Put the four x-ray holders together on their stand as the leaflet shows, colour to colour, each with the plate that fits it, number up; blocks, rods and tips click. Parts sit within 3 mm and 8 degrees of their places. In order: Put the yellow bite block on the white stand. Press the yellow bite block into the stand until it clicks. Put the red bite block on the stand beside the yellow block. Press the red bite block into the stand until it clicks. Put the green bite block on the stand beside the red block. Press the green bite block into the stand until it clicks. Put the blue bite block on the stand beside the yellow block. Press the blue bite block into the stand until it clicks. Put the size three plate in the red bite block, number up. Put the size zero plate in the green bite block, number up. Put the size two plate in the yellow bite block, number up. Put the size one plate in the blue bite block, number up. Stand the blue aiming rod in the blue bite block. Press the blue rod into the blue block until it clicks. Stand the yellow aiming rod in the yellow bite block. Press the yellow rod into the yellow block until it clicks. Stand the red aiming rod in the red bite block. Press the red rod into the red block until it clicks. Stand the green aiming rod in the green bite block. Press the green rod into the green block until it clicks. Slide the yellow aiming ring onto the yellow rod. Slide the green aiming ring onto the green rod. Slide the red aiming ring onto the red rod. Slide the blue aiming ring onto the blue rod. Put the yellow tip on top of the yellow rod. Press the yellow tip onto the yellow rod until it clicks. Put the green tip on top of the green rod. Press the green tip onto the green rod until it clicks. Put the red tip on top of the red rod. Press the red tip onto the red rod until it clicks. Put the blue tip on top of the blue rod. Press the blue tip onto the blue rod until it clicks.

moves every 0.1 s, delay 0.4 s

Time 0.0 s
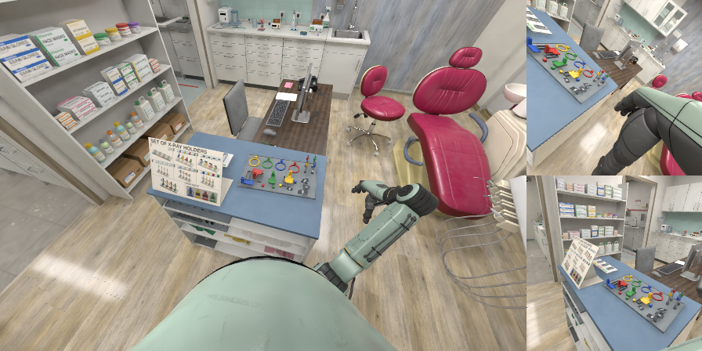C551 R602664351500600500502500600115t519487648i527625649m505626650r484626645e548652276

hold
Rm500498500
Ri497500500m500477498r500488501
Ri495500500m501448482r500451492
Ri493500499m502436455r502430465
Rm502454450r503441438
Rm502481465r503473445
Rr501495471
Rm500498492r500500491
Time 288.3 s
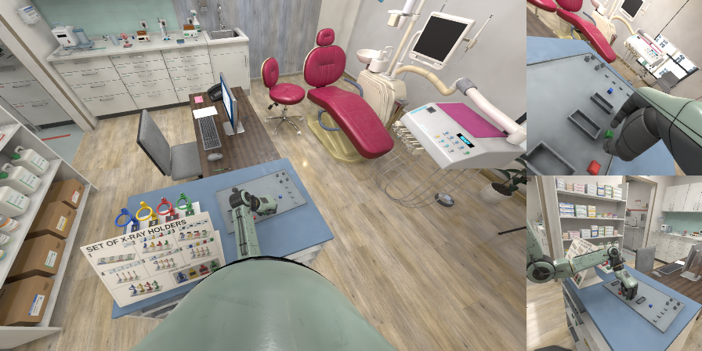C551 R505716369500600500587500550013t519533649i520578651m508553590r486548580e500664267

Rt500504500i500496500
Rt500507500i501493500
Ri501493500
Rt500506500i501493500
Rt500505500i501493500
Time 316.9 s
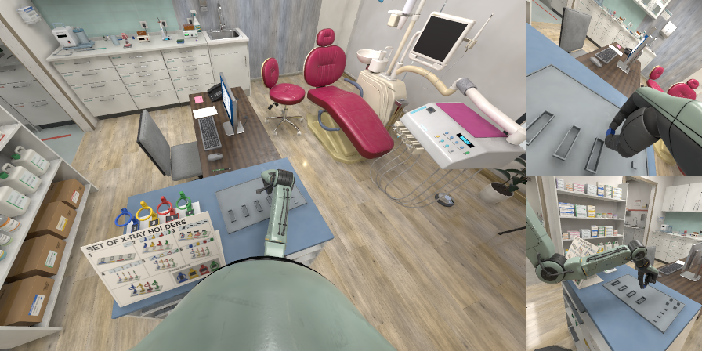C551 R502695390501600501470499595001t519541648i521570650m508553579r487550570e508661280

R439484487
R439486487500501501500
R440487488
R440487488
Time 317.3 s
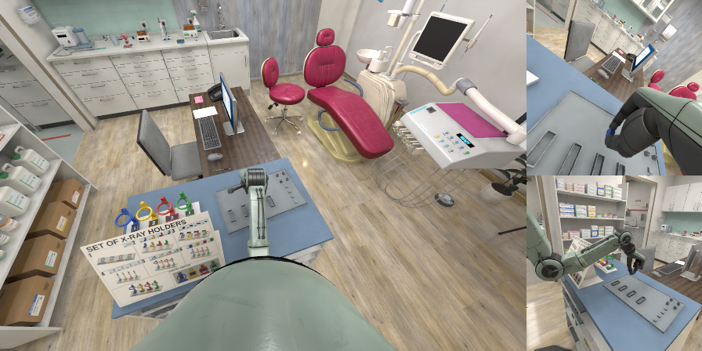C551 R476687384500600501471499596001t519541648i521570650m508553578r487550569e500662277

R439488487
R439490487500501500500
R439490487
R439491487500500501500
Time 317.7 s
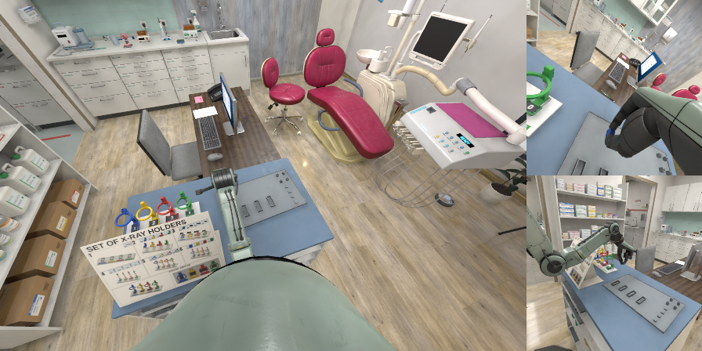C551 R449681378500600502472498596001t519541648i521570650m508553578r487550569e491661277

R439491487
R439491487501501501500
R438492487
R438494487
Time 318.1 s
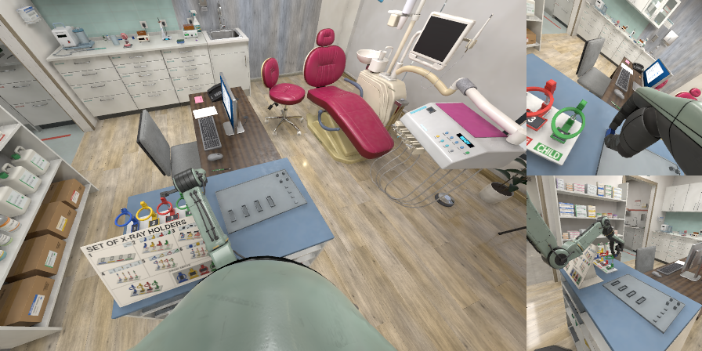C551 R422677372500600502473498596001t519541648i521570650m508553578r487550569e479657280

R439494487
R439495487500501501500
R439497486
R439499486501500501500
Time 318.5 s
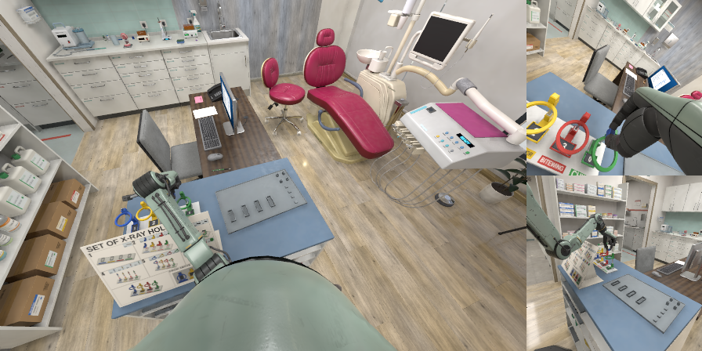C551 R394674366500600502474498597001t519541648i521570650m508553578r487550569e464651282

R440500487501500501500
R446503489501501501500
R453506490
R467511493
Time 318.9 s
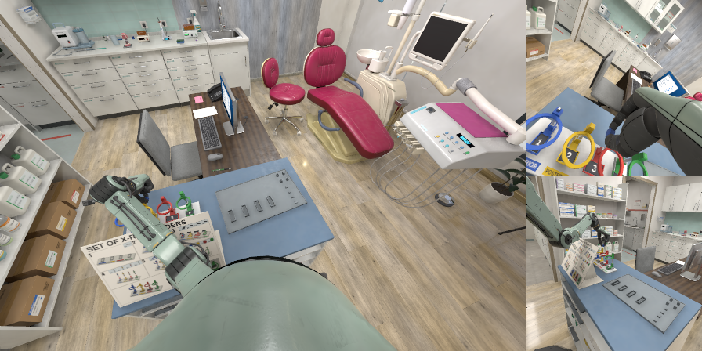C551 R367672359500600502475498597001t519541648i521570650m508553578r487550569e448640283

R481514496
R493511499
hold
R501501501
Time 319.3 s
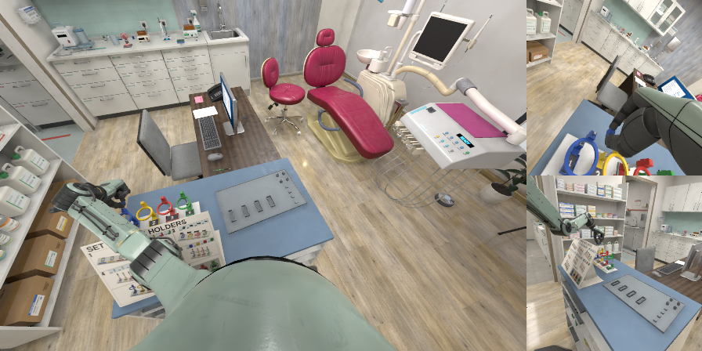C551 R347675355500600503476497597001t519541648i521570650m508553578r487550569e434627283

Rt502506499m500501499r500501500
hold
R500502500500500501500t502510497i501490497r500501499
R500505500500500502500t501511497m500500499
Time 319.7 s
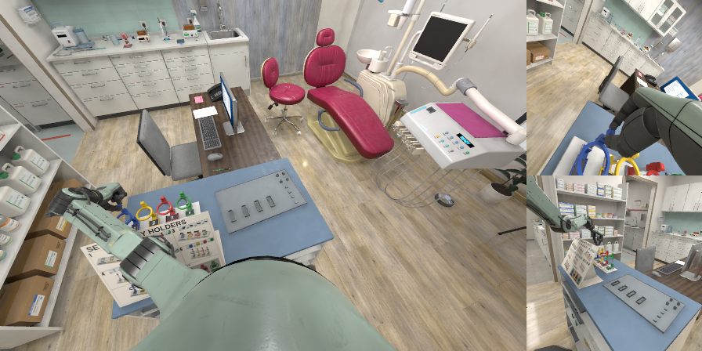C551 R345678354499600503476497597001t519541648i521570650m508553578r487550569e432626283

R501506500500500502500i502489497
R501505500m500500499r500501499
R501505500m500500499
R501505500
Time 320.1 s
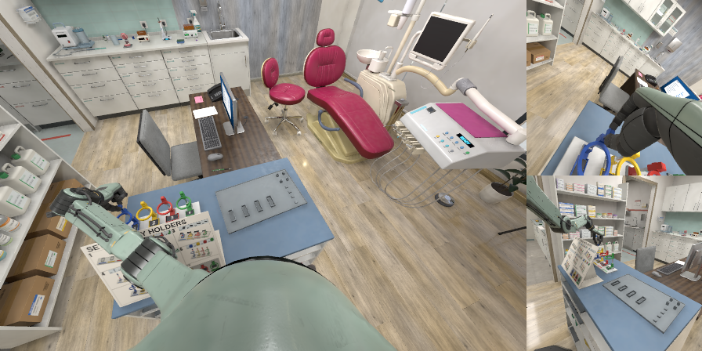C551 R345679354498600503476496597001t520542648i521570650m508554577r487551569e433627283

R501506500
R501507500
R501507500
hold
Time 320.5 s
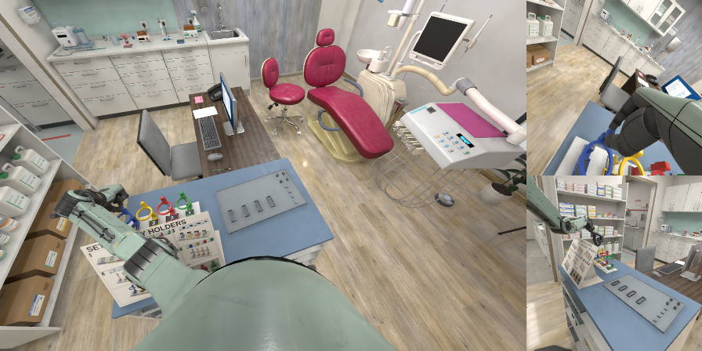C551 R345681355496600503476496597001t520542648i522570650m508554576r486552568e434627283

hold
R501504501t501510497i501491497
R502503501t500504499i500496499
R501502500t500499500i500501500
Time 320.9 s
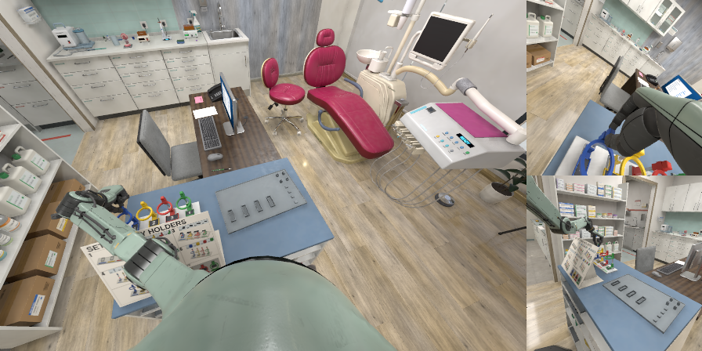C551 R344682355496600503476496597001t520542648i522570650m508554576r486552568e434628283

R501502501
Ri500501500
R501499500t500499500i500501500
R500493499500503500500t500498500i500502500
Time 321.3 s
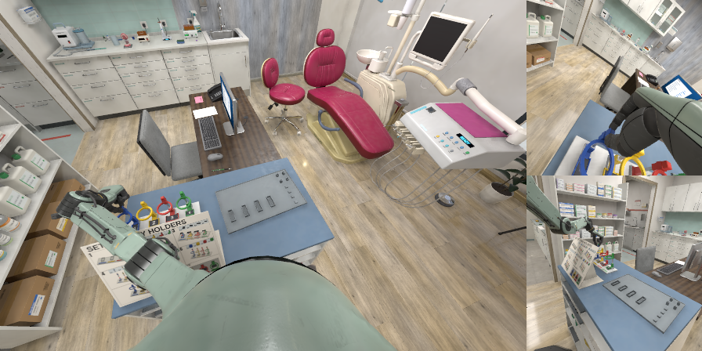C551 R345682354496600503476496597002t520541649i521570650m508554576r486552568e434628283

R499488500500506500500t500495500i499505500m500500502r500499502
R499487500500507500500t500496500m500501505r500498506
R499490500500507500500t500498500m500500506r500499506
R499494500m500496506r500499507
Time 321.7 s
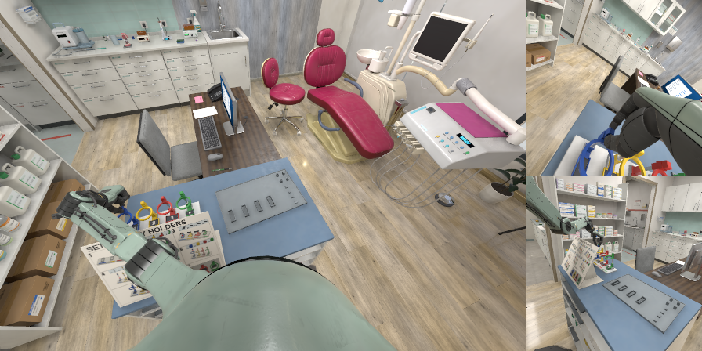C551 R345681354497600503478496597005t520539649i522572650m508554576r486552568e434628283

Rm500498506r500499506
Rm499500506r500498505
hold
Rt500502500i500497500m500501503
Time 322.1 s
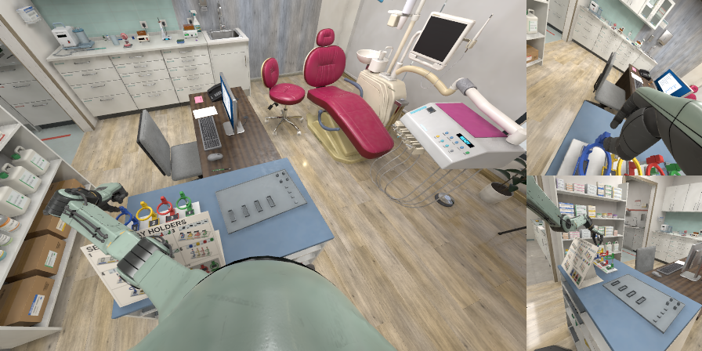C551 R345677354497600503486496599010t520536649i521577650m508553583r487550574e431624283

Rt500505500i501494500m500500502
Ri501494500
Rt500505500i501494500
Rt499504500i500494500
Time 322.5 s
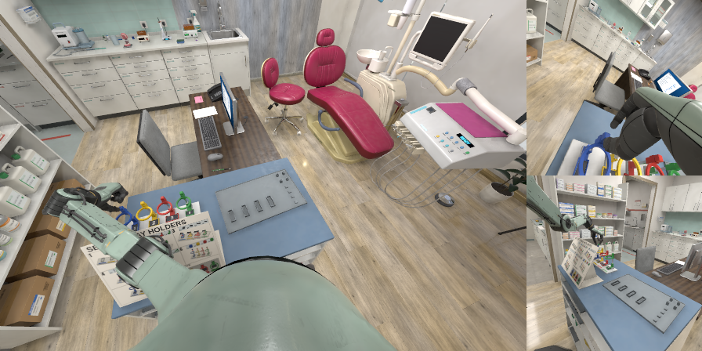C551 R345677354497600503486496599009t520536649i521576650m508553588r487548579e431624283

Rt499504500i500494500
Rt500505500i501494500
Rt500505500
Rt500505500
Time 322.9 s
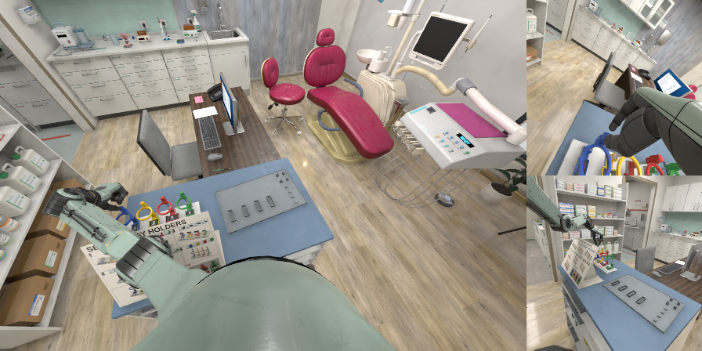C551 R345677354497600503486496599000t520542649i522568651m508552590r487548579e431624283

Rt500501499i500498499
Rt501505498i501493498m500500498r500500499
Rt501504498i501494498m500499496r500500496
Rt500504499
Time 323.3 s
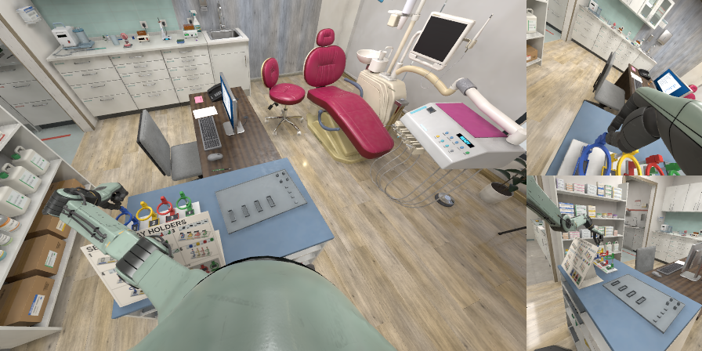C551 R345677354497600503486496599000t519547649i523564651m508552590r487548579e431624283

Ri500496499m500500496r500500496
R501501500t500505499i499499500r500501498
R501503500m500501499r500501500
R501504501500500499500t501506498i501498499
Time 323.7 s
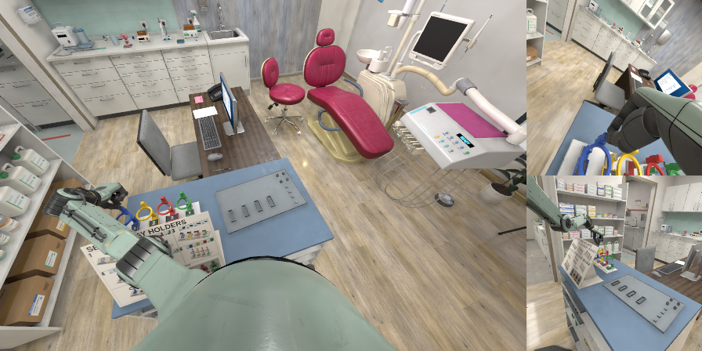C551 R345677354497600503486496599000t519546649i523560650m508552586r487548576e431624283

R501505500t501505499r500501500
R500504500501502500500m500500499r500500499
R500505499501503500500t501507498i501493498m500500497r500500498
R501506499m500500496r500500497
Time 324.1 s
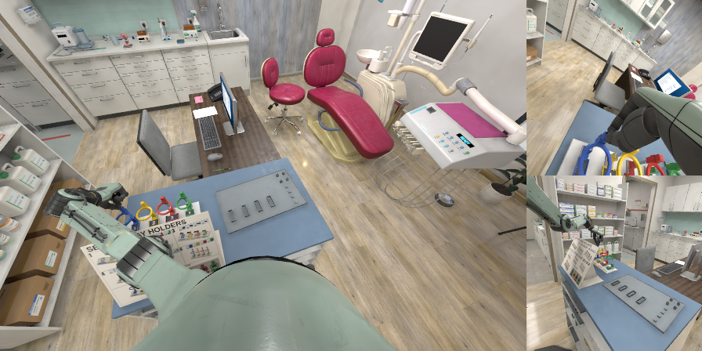C551 R345678355498600503486496599000t519547649i522562650m508553584r487549575e431624283

R501508500m500500496r500501497
R501509500499500500500r500501497
R501509500m500501498
hold
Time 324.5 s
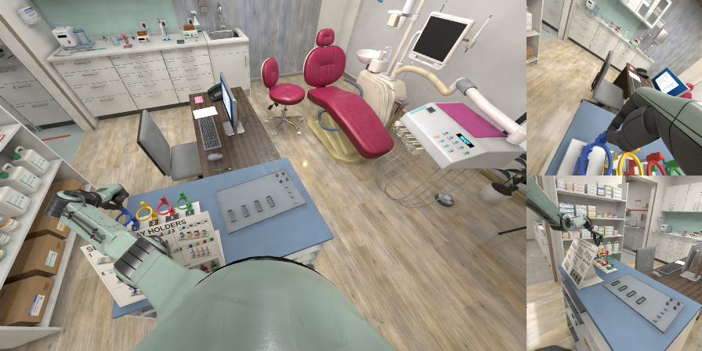C551 R345679355497600505489495599000t519549648i523563651m508553582r487550573e430624283

Rr500500499
hold
hold
R500504500t501503499i500497499r500500501
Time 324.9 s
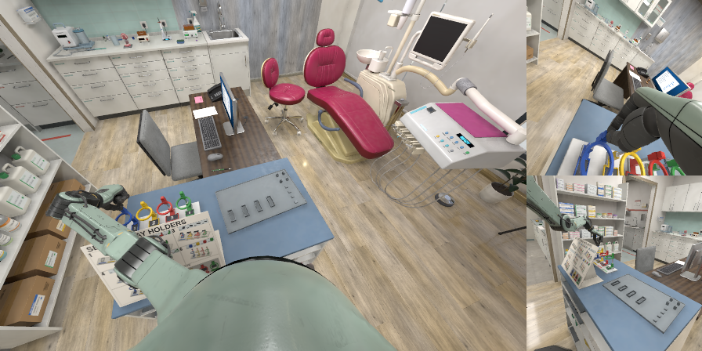C551 R345680355497600504489496599000t519548648i523562650m508554579r487551570e430624283

R500502500t500487502i498514502m500499504r500499504
R501498500t500468501i497531501m500500507r500498508
R501494500t500464500i497536500m500500507r500498508
R500488500t500475499i498526498m500501504r500499506
R501486499m500500503
R501484499i500504499m500499504
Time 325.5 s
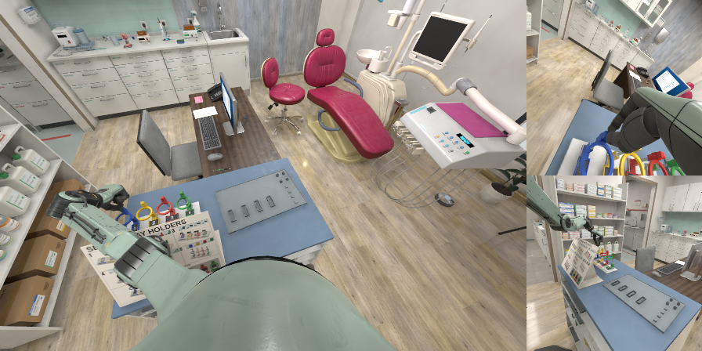C551 R345680354498600504489496599010t519536650i521575652m508553582r487549574e431624283

R502483500
R504482501
R507482500
R509482500
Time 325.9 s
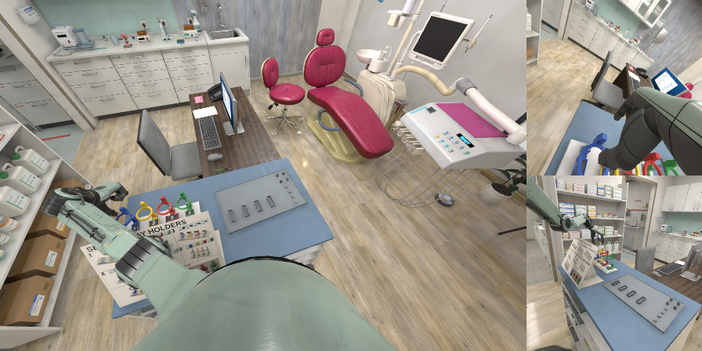C551 R345674354497600504489496599047t519511649i519601650m508553588r487548579e431624283

R510482500
R511484500
R513485500
R514486500
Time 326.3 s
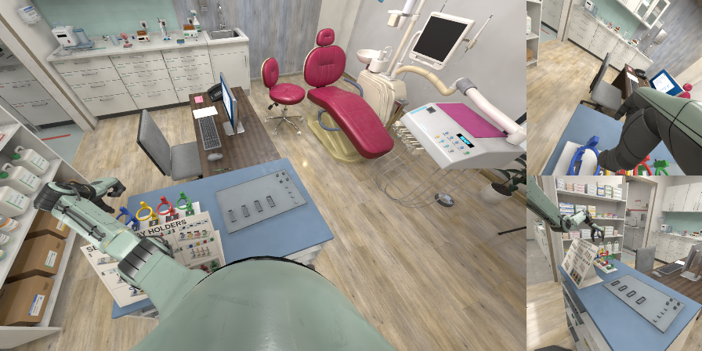C551 R348666354497600504489496599047t519511649i519601650m508552590r487548579e432626283

R515487500
R515488500
R515490500
R514491499
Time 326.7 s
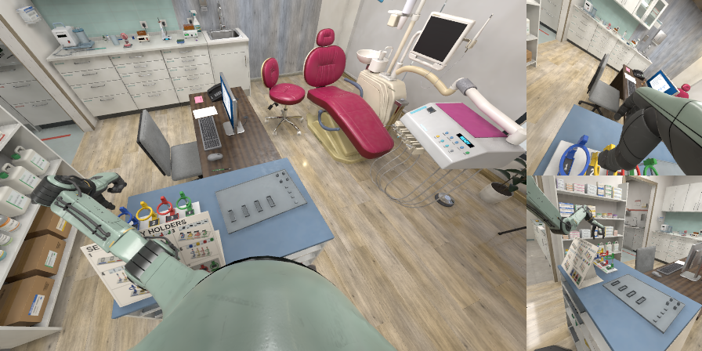C551 R354659354497600504489496599047t519511649i519601650m508552590r487548579e435629283

R512492499
R509494500
R508495500
R505495500
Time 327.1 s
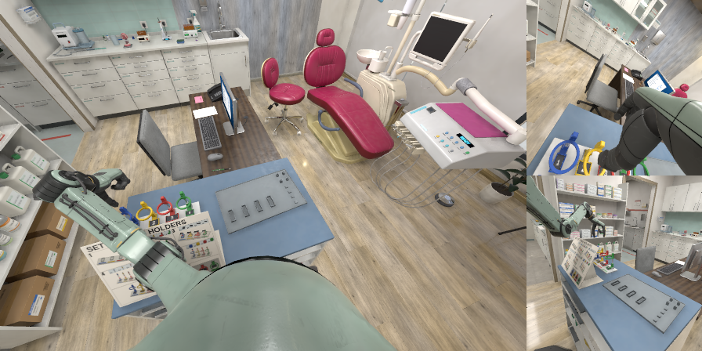C551 R360654354497600504489496599047t519511649i519601650m508552590r487548579e438632283

R503496500
hold
hold
hold
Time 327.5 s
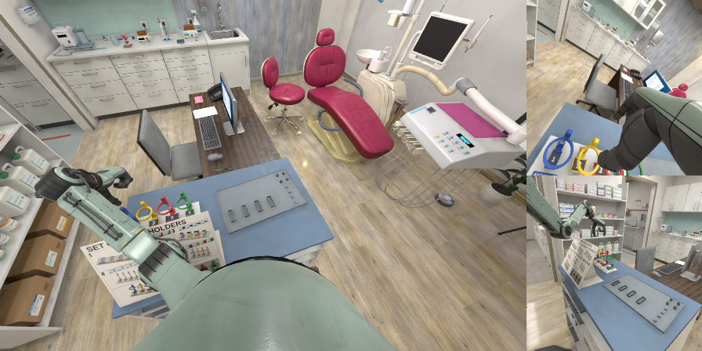C551 R363652354497600504489496599047t519511649i519601650m508552590r487548579e439633283

hold
hold
hold
hold
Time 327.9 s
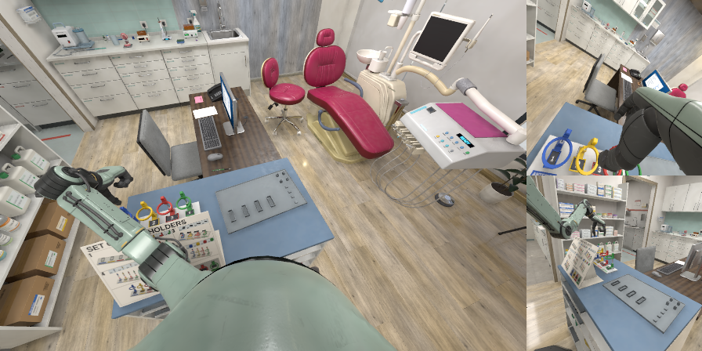C551 R364651354497600504489496599047t519511649i519601650m508552590r487548579e439633283

hold
hold
hold
hold
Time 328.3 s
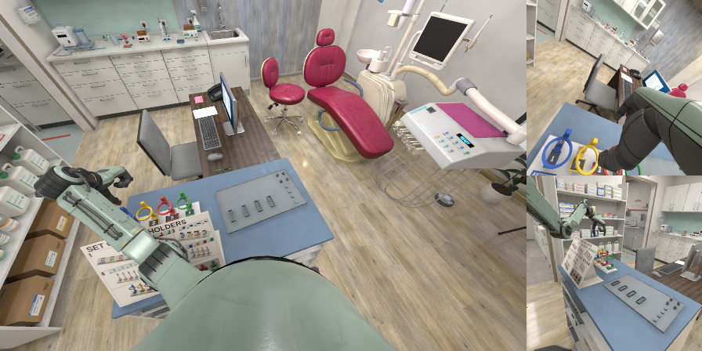C551 R364651354498600504489496599047t519511649i519601650m508552590r487548579e439633283

hold
hold
hold
hold
